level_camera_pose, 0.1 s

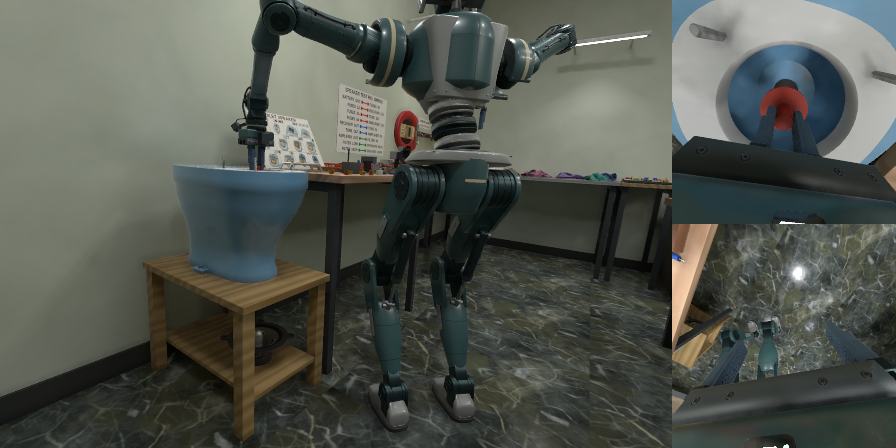R 550 -179 1479, 0 100 0, 97 0 23, 110. L -261 34 1127, 0 100 -1, 61 0 79, 23. Base. Camera 846, 1 18 98, 100 -5 0
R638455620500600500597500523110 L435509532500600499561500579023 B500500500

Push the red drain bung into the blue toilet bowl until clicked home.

L436514532500600499561500579009
